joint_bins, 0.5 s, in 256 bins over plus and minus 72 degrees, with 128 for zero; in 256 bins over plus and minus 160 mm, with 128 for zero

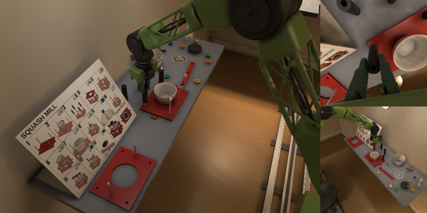R joints 6 37 92 0 51 0, 892 -82 111, 0 0 -100, -10 -100 0, 23. Torso joints 549. Base. Camera 372 543 855, 40 -57 -72, -81 -58 1

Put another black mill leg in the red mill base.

128 131 131 128 123 128 0 128 128 128 128
